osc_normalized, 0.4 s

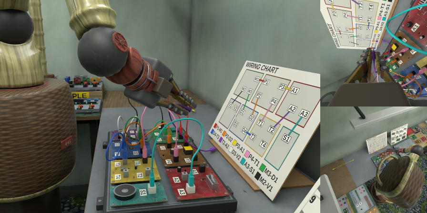R 604 -79 992, 37 78 -51, -33 -40 -85, 11. Base. Camera 711 -701 1160, -25 93 -26, 96 26 1

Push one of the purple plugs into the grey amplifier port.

[-0.004, -0.116, -0.085, 0.385, 0.430, -0.666, 0.88, 0.000, 0.000, 0.000]
